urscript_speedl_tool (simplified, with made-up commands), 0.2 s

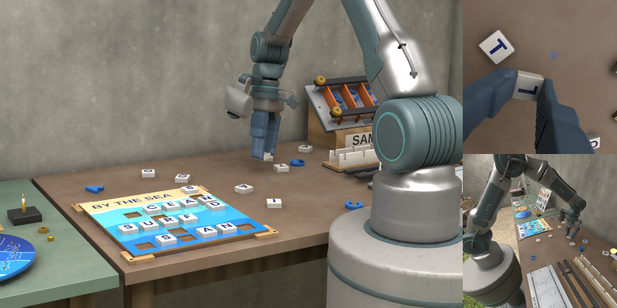R 66 476 1768, -10 99 -14, -57 -17 -80, 28. Base. Camera 528, 0 26 97, 100 0 0

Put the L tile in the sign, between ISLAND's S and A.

speedl(in_tool([0.076, 0.228, 0.024, -0.01, 0.09, -0.54]), a=5)
rq_move(254)
set_base([0.000, 0.000, 0.00])
